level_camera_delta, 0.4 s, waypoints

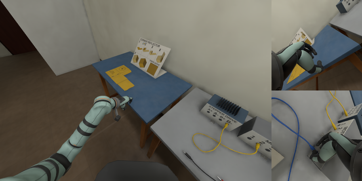R 717 540 23, 40 88 -27, -55 46 69, 9, tips 15 25 91, 14 55 92, 5 37 62. L -49 494 355, 19 96 22, -62 29 -72, 14, tips 14 -21 90, 15 -58 91, 5 -37 62. Base. Camera 598, 0 71 70, 100 0 0

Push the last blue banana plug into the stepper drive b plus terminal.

R493467500496520511501t500500500i500500500m500500500 L500500500500500500501t500500500i500500500m500500499 B500500500
